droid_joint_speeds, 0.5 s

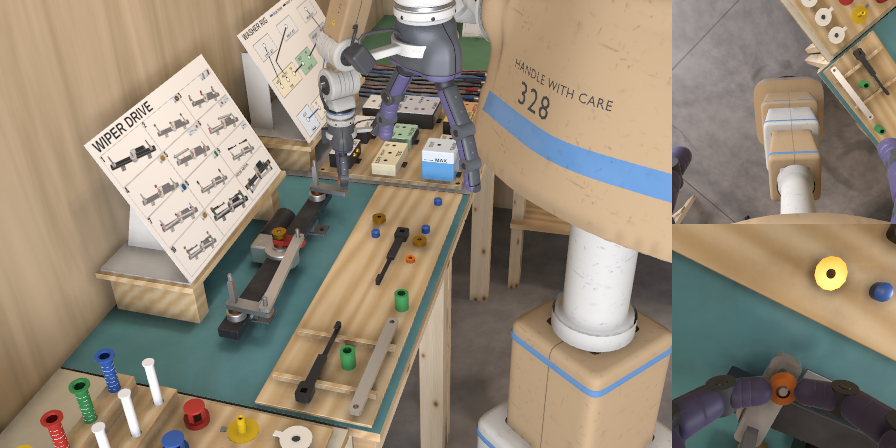R joints 18 99 -97 91 -9 5 25, 55 -646 85, 2 -3 -100, 46 89 -2, 13, tips 0 -15 129, 0 14 130. L joints 152 -12 -125 78 -50 69 -84, 347 21 526, 0 0 -100, 0 -100 0, 126, tips 0 75 146, 0 -74 147. Torso joints 720. Base. Camera 802 607 915, -42 -73 -54, -84 54 -7

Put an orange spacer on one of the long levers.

[-0.02, -0.10, -0.02, -0.10, 0.04, 0.00, 0.02, 1.00, 0.000, 0.000, 0.000, 0.000, 0.000, 0.000, 0.00, 0.00, 0.00, 0.00, 0.00, 0.00, 0.00, 0.00, 0.000, 0.000, 0.000, 0.000, 0.000, 0.000, 0.000, 0.000, 0.000, 0.000]
